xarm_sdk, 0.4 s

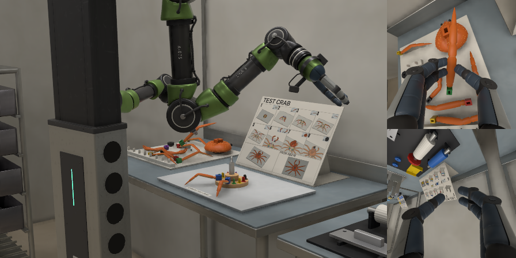R 314 -603 1229, 46 -54 -71, 72 70 -6, 25, tips 0 -21 145, 12 20 147, -12 21 147. L 565 232 1006, 65 2 -76, -41 -84 -37, 10, tips 0 13 144, 12 -14 146, -12 -14 147. Base. Camera -1042 -1391 1436, 69 70 -18, 71 -71 -2
right.set_servo_cartesian([314.3, -602.9, 1229.2, -174.8, 44.9, 137.9])
right.set_gripper_position(167)
right.move_thumb(0.0, -21.3, 145.5)
right.move_index(11.5, 20.4, 146.7)
right.move_middle(-11.5, 20.9, 146.9)
left.set_servo_cartesian([564.9, 231.6, 1005.9, -154.0, -32.5, -40.7])
left.set_gripper_position(67)
left.move_thumb(0.0, 13.4, 144.3)
left.move_index(11.5, -13.8, 146.4)
left.move_middle(-11.5, -13.5, 146.7)
base.move(0.0, 0.0, 0.0)

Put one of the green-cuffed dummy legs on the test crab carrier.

right.set_servo_cartesian([314.3, -603.0, 1229.1, -174.8, 44.9, 137.9])
right.move_thumb(0.0, -21.0, 144.8)
right.move_index(11.5, 20.9, 146.7)
right.move_middle(-11.5, 21.0, 146.8)
left.set_servo_cartesian([522.7, 184.1, 1006.1, -141.9, -11.4, -80.9])
left.set_gripper_position(0)
left.move_thumb(0.0, -4.0, 137.0)
left.move_index(11.5, 2.9, 139.5)
left.move_middle(-11.5, 4.3, 138.9)
